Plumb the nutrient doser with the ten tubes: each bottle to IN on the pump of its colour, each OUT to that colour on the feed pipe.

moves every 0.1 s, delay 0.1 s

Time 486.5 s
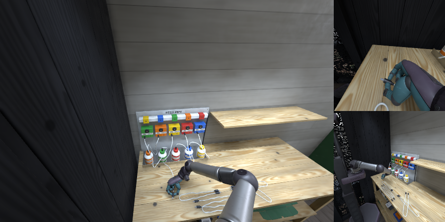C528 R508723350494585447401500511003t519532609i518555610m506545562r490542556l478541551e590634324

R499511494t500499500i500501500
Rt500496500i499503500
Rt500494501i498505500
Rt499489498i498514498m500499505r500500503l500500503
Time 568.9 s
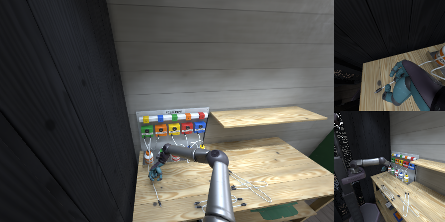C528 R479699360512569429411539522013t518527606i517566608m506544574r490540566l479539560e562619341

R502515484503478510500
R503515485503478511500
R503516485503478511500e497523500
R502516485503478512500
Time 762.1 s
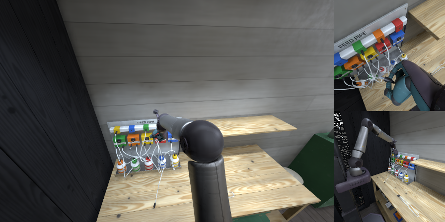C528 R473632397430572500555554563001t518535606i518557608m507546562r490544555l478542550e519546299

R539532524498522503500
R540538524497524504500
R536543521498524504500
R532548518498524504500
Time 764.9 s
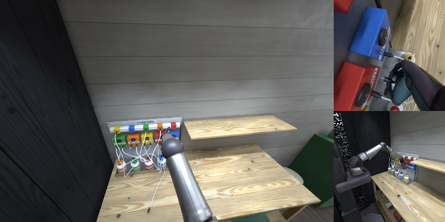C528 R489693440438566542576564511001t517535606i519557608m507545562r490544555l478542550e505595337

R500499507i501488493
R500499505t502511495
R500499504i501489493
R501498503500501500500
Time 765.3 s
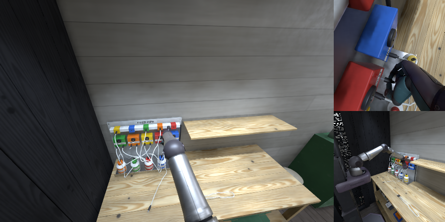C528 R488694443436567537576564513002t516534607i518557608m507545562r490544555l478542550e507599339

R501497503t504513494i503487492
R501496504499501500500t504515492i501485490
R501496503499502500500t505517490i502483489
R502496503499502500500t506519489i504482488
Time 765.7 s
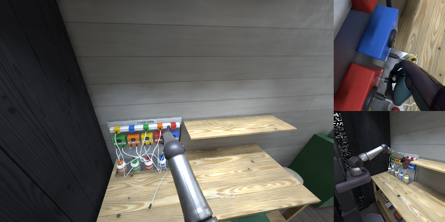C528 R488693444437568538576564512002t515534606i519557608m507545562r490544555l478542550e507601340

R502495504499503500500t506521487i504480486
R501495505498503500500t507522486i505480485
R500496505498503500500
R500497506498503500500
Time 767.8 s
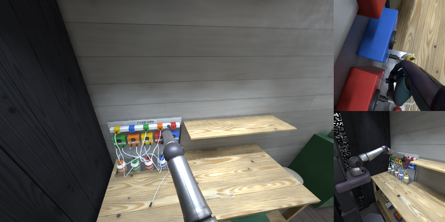C528 R489693445439570538577564505000t511536605i519557607m507545562r490544555l478542550e506604341

R501498492506494501500
R502498486506494501500
R503499482
R502498485t507517490i504483490
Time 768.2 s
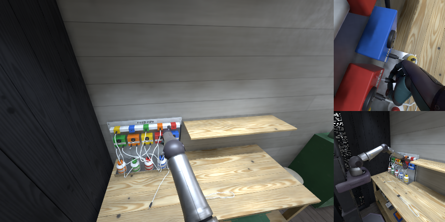C528 R489693442436567538575564512001t514535606i519557607m507545562r490544555l478542550e507599339

R502498491t505513493i503487493m500500499r500500499
Rt504510495i502490495
R501499498499500500500
R501499499t502510495m500500501
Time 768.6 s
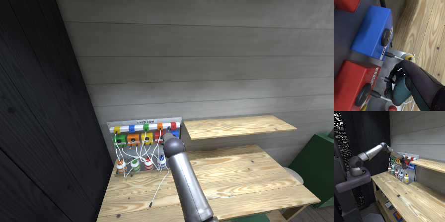C528 R489693439436567538575564513002t517535606i518557608m507545561r490544555l478542550e507595338

hold
hold
hold
R500501501500503500500
R499502504500507500500t501510495r500500501
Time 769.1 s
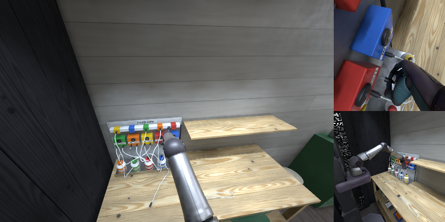C528 R489693439436567538575564513002t517534606i519557608m507545562r490544555l478542550e507595338

R498503505501510500500
R498503506501510500500
R499502505501508500500
R499500503500504500500
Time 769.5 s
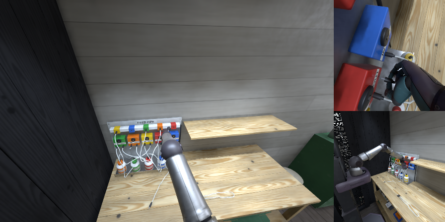C528 R488694441440567544576564506002t516534606i519557608m507545562r490544556l478542550e504598338

R501499502
hold
hold
R501499499t501510495i502489493
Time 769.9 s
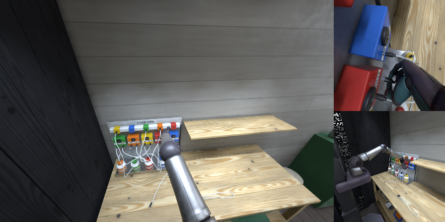C528 R488694443442567546577564503002t516534606i519557608m507545562r490544556l478542550e502600338

hold
hold
R501499500
R500499501
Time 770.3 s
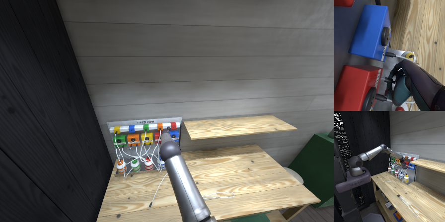C528 R488694443442567546577564503002t515534606i518557608m507545562r490544556l478542550e502600338

R500499502
R501499503
R502498502500501500500
R502496502t501511495i502488493
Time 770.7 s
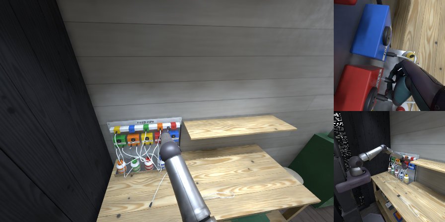C528 R488695443442567545577564503001t515535606i518557608m507545562r490544556l478542550e503601338

R502495502499501500500t502513493i503486491
R502495502499501500500t503515492i502484490
R503496501499501500500t505517490
R504497500499501500500t506519489i502482487
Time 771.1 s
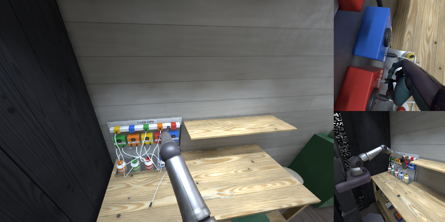C528 R488694444442568546577564502000t512535606i520556608m507545562r490544556l478542550e503602339

R504496501499502500500t507521488i504480485
R503496502498502500500
R501497502498503500500i504480485
R500498503498503500500
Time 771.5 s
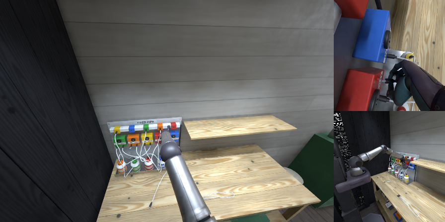C528 R489693445443569546577564499000t511536605i519556608m507545562r490544556l478542550e503602339

R499498503
R499497504499501500500
hold
R500497503
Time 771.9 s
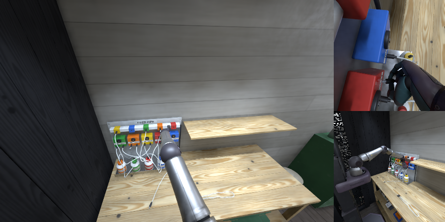C528 R489693445445570546577564496000t510536605i519556608m507545562r490544556l478542550e503604339

hold
hold
Rt512519489
hold
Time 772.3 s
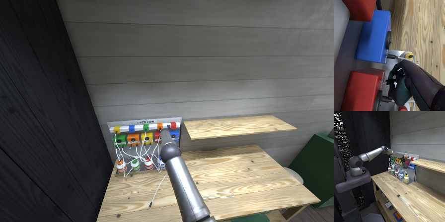C528 R488693446445570546577564496000t508537604i519555607m507545562r490544556l478542550e503605340

hold
hold
hold
hold
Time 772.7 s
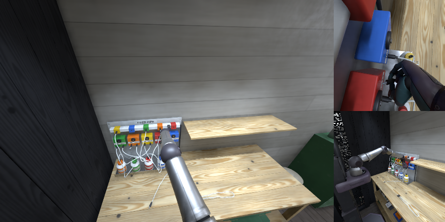C528 R488693446445570546577564496000t508537604i519555607m507545562r490544556l478542550e503605340

hold
Rt513519489
hold
hold
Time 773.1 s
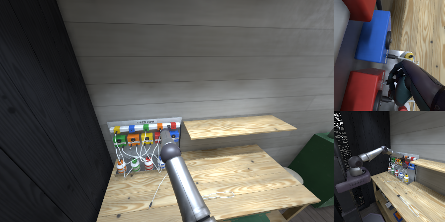C528 R488693446445570546577564496000t508537604i519555607m507545562r490544556l478542550e503605340

R501499497
R501499494
R502499489
R502499486t513520488i504481486
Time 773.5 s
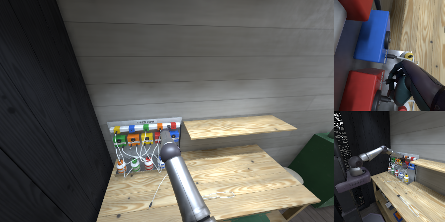C528 R489693445445570546577564496000t510536605i519555608m507545562r490544556l478542550e503604339

R502498488t511517491i503484489r500500499
Rt509513494i502487492m500500499
Rt506510496i502490494
Rt503510495
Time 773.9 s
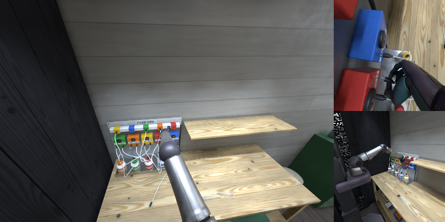C528 R489693442445570546577564496001t517534607i519556608m507545562r490544555l478542550e502600338

hold
hold
R500503500502495500500
R499506502505490500500
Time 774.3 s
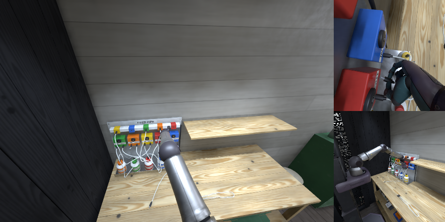C528 R489693441445570545577564496002t518534606i521556608m507545562r490544555l478542550e502600337

R500506501505490500500
hold
R501499500501498501500
R501499499
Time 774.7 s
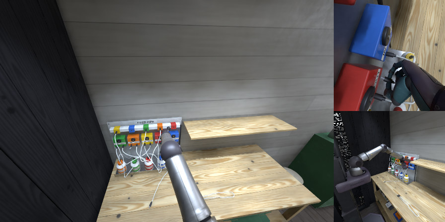C528 R488695442440568543577564506002t518534606i521556608m507545562r490544555l478542550e503600338

hold
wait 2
R501500500
Rt501510495i500489493m500500501
R501500501
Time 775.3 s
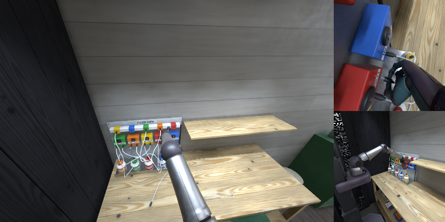C528 R488695442440567543576564506002t518534606i521556608m507545562r490544555l478542550e504600338

R501499502
R501499503
hold
R501499501
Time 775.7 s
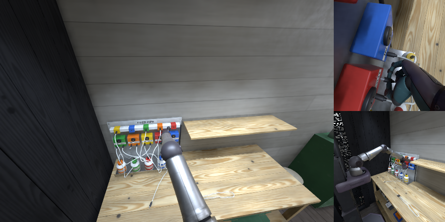C528 R488695443440567543576564506001t517534606i523556608m507545562r490544555l478542550e504601339

hold
Rt503513494i498488492
Rt503515492i498486490
Rt504517491i500484489
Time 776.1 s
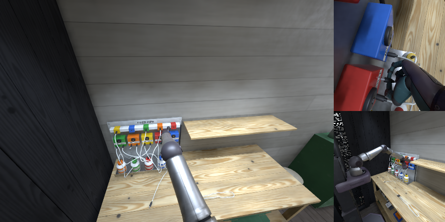C528 R488695443440567543576564506001t516534606i522556608m507545562r490544555l478542550e504601339

Rt503513494i502487492
Rt503510496i502490494
R501499497
R501499495t502510495
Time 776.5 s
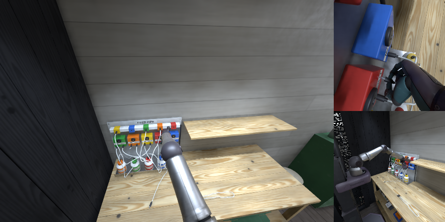C528 R488695444440567543576564506002t516534606i520556608m507545562r490544555l478542550e504601339

R501498494t501512494i499488492
Rt501514493i498487491
Rt502510495i499490493
hold
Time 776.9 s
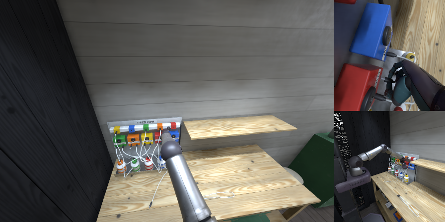C528 R488695442440567543576564506002t516534606i520556608m507545562r490544555l478542550e504600338

hold
Ri496490494
hold
Rt503515492i498487491r500500501
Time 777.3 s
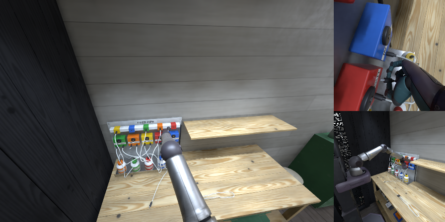C528 R488695442440567543576564506001t516534606i524556607m507545562r490544555l478542550e504600338

R502499497t503516491i503485490
R502499496
hold
hold
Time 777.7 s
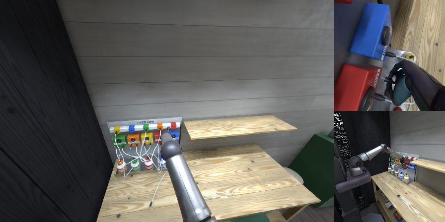C528 R488695442440567543576564506001t516535606i520556608m507545562r490544556l478542550e504599338

hold
R501499499i502484490
hold
hold
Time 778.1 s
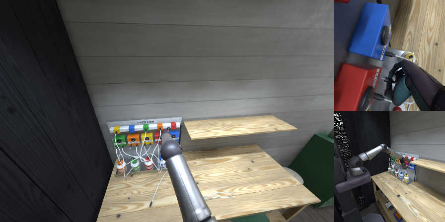C528 R488695441440567543576564506001t516535606i520556608m507545562r490544556l478542550e504599338

R500500501498504500500
R499501503496508499500
R498501503496507499500
hold
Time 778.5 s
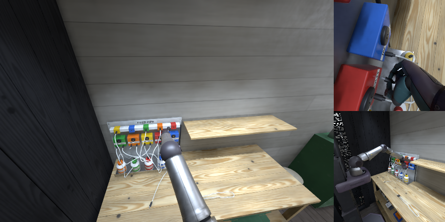C528 R488695442442568544577564502001t516535606i519556608m507545562r490544556l478542550e503601338

hold
Rt502516492
hold
hold
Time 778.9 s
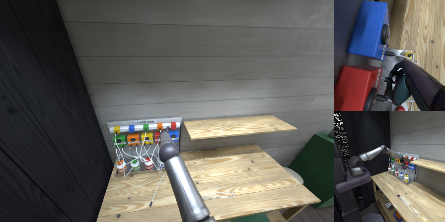C528 R487695443444570544577564498001t516535606i519556608m507545562r490544556l478542550e502603338

R501499500
R502498500
R502498501
R502498502
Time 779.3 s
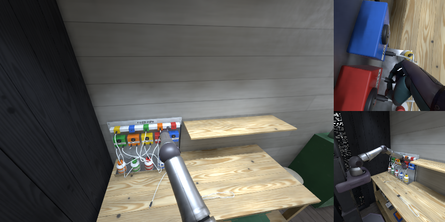C528 R487695443444570544577564498001t515535606i519556608m507545562r490544556l478542550e502603338

R501498502
R501499502
Rt503517491i503483488
Rt504520488i504480485
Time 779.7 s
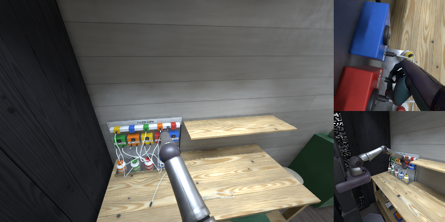C528 R487695444444570544577564498001t515535606i519557608m507545562r490544556l478542550e502604339

R501498501t505523485i505477482
Rt506525483i506475479
Rt506528480i506473476
Rt507530477i507471473
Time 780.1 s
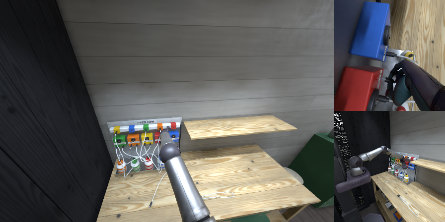C528 R487695444444570544577564498001t514535605i519557608m507545562r490544556l478542550e502605339

Rt507529478
R502499499t509527480i507472475r500500499
R503498498t508523485i505474479m500500499
Rt508520488i505477483m500501498r500501498l500501499
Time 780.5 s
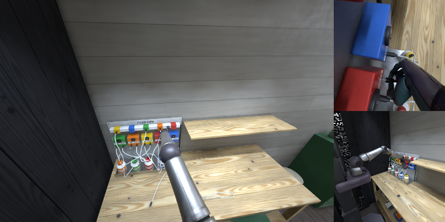C528 R487695444444570544577564498000t511537605i519557608m507545562r490544556l478542550e502605339

R503498499t507516491i504480486
Rt506513494i503484489m500500499
Rm500499501l501499500
Rt505514493r500499500l501499501
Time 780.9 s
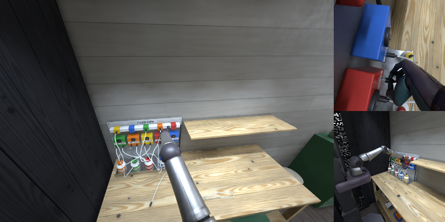C528 R488695444444570544577564498001t513536606i519557608m507546561r490544555l477543549e503604339

hold
hold
R500499500499501500500
R500498501
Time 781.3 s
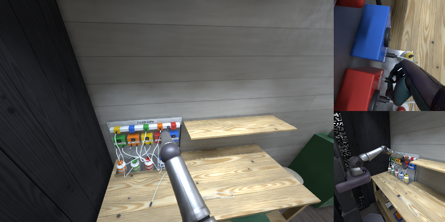C528 R488695444444570544577564498001t514535606i519557608m507545562r490543555l478542550e503604339

R501498501498502500500
R501497501498503500500t504516491i504482487m500500501r500500501
R502496501497504500500t505519489i505480485
R502495501497504500500t505522486i505477482
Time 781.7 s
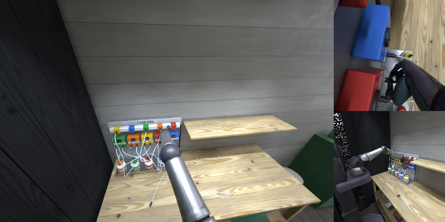C528 R488695444445571544577563495001t513535606i519557608m507545562r490543555l478542550e503606340

R502494501498503500500t506525484i506475479
R503494501498503500500t508527481i507473476
R503494502t508530478i507471473
R503494502499502500500t509529478
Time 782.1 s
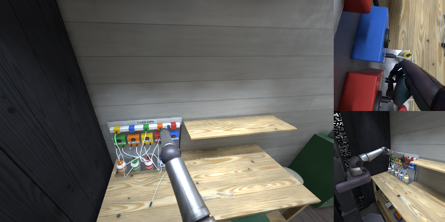C528 R488694444447572544577563489000t512536606i519557608m507545563r490543556l478542550e503608340

Ri507471472
hold
hold
R503494502t510526480i507471474
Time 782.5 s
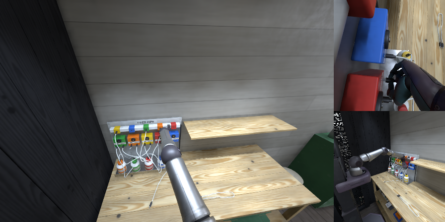C528 R489694445448573544577563487000t511538605i519558608m507545563r490543556l478542550e504609340

Rt509524482i506472476
R503493502t509523483i506473477
R503493503t509522484i506474478
Rt509522485i506474479
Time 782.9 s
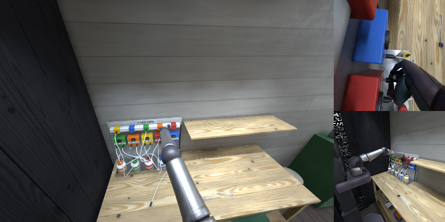C528 R489693445448573543577563487000t511538605i519558608m507545563r490543556l478542550e504609340

R502494504t509521485
Rt510524483i506474481
hold
R502495503501500500500t510523483
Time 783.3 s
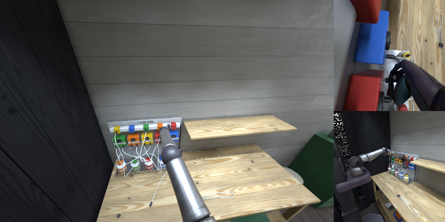C528 R489693445448573543577563487000t511537606i518558608m507545563r490543556l478542550e504610341

Ri506474481
hold
hold
hold
R502495504502499500500
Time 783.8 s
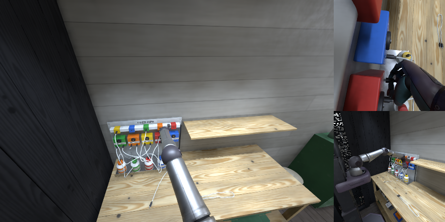C528 R489693446448573543577563487000t511537606i518558608m507545563r490543556l478542550e504610341

hold
hold
R503496501503497501500
R503497498505495501500t507518488i504480487
Rt502507497i501492497
